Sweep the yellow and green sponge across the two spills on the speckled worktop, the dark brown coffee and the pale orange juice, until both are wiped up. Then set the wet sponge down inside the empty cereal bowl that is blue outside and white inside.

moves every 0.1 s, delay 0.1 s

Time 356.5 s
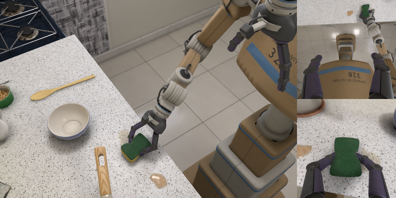C551 R490716368447570452433500574042t500469646i500528647e550678457 L559606361500600500445500584126t500575646i500426647e623547343

R519500475500483499500i500491498
R519500475500483499500e494498486
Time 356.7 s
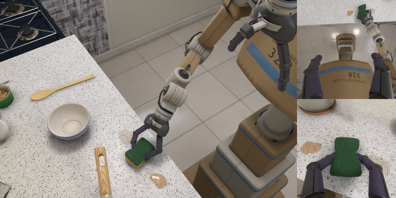C551 R495716362454570446423500564042t500469646i500528647e550679454 L559606361500600500445500584126t500575646i500426647e623547343

R519500475500485500500e493498486
R519500475500489500500e495498485
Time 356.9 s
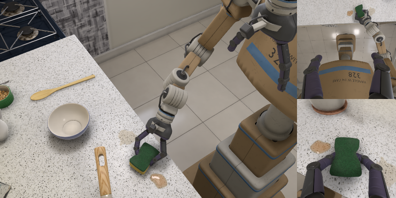C551 R497716358459571442418500557042t500469646i500527646e549679452 L559606361500600500445500584126t500575646i500426647e623547343

R519500475500493500500
R520500474
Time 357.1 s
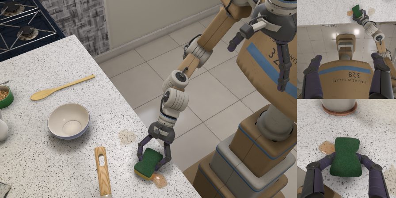C551 R501716353464570439414500550041t500469646i500527646e548678450 L559606361500600500445500584126t500575646i500426647e623547343

R520500474
R520500474
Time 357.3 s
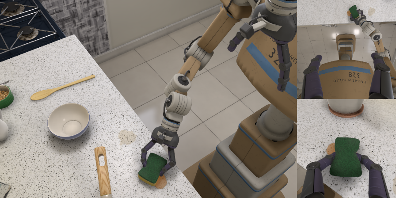C551 R504716348466570438412500548041t500469646i500527646e549678446 L559606361500600500445500584126t500575646i500426647e623547343

R520500474
R520500475e500498481
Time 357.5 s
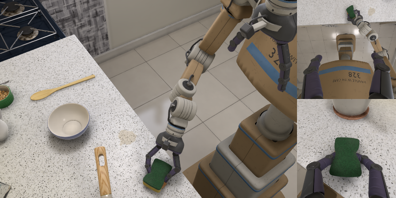C551 R509716341466570438412500548041t500469646i500527646e550678441 L559606361500600500445500584126t500575646i500426647e623547343

R518500477e499497482
R515500480
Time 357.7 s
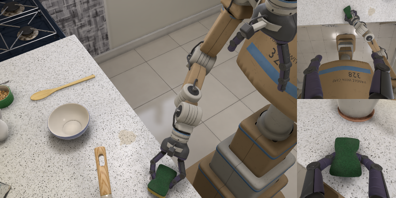C551 R512716337466570438412500548041t500469646i500527646e550678439 L559606361500600500445500584126t500575646i500426647e623547343

R510500488
R506500495
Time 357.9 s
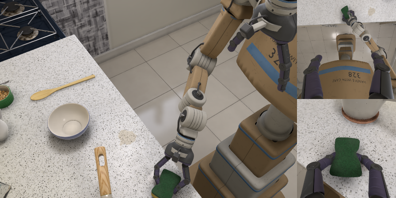C551 R514716333466570438412500548041t500469646i500527646e550678436 L559606361500600500445500584126t500575646i500426647e623547343

hold
hold
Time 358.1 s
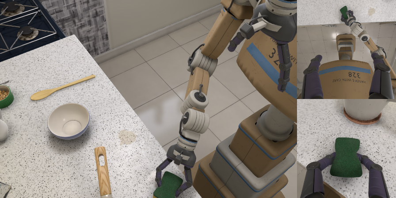C551 R516716332466570438412500548041t500469646i500527646e550677435 L559606361500600500445500584126t500575646i500426647e623547343

R498491503
R493481507501501499500
